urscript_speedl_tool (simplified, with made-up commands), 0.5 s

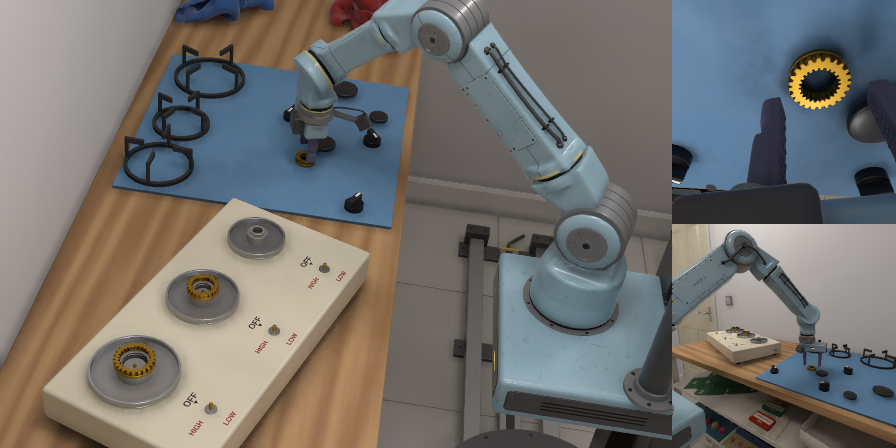R 65 1209 1657, -2 100 0, -23 -1 97, 49. Base. Camera 1252, 6 64 77, 100 -9 0

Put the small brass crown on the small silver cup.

speedl(in_tool([0.004, 0.003, 0.038, 0.00, 0.00, 0.00]), a=5)
rq_move(101)
set_base([0.000, 0.000, 0.000])
